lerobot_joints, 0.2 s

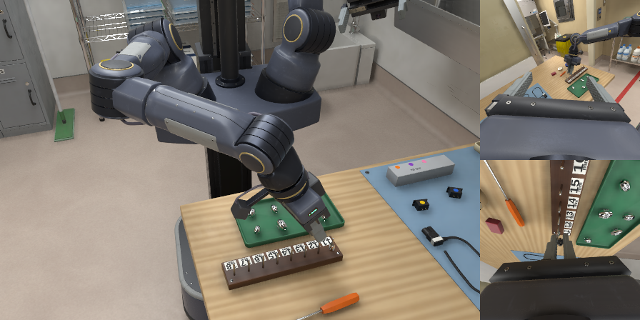R joints 9 78 63 58 119 -71 117, 612 44 71, 1 43 -90, -96 -23 -12, 11. L joints 22 -40 -21 141 60 57 49, 299 250 332, 85 -48 -20, -52 -78 -34, 110. Torso joints 530. Camera 1107 -177 625, -79 14 -60, 19 98 -2
{"right_j1.pos": 8.6, "right_j2.pos": 78.1, "right_j3.pos": 63.5, "right_j4.pos": 57.6, "right_j5.pos": 118.6, "right_j6.pos": -71.0, "right_j7.pos": 116.5, "right_grip.pos": 10, "left_j1.pos": 21.8, "left_j2.pos": -40.0, "left_j3.pos": -21.1, "left_j4.pos": 141.0, "left_j5.pos": 59.8, "left_j6.pos": 57.1, "left_j7.pos": 48.8, "left_grip.pos": 100, "t1.pos": 529.7}

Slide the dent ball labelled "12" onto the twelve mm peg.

{"right_j1.pos": 10.2, "right_j2.pos": 80.3, "right_j3.pos": 65.4, "right_j4.pos": 54.0, "right_j5.pos": 122.5, "right_j6.pos": -71.7, "right_j7.pos": 117.7, "right_grip.pos": 8, "left_j1.pos": 21.8, "left_j2.pos": -40.0, "left_j3.pos": -21.1, "left_j4.pos": 141.0, "left_j5.pos": 59.8, "left_j6.pos": 57.1, "left_j7.pos": 48.8, "left_grip.pos": 100, "t1.pos": 529.7}
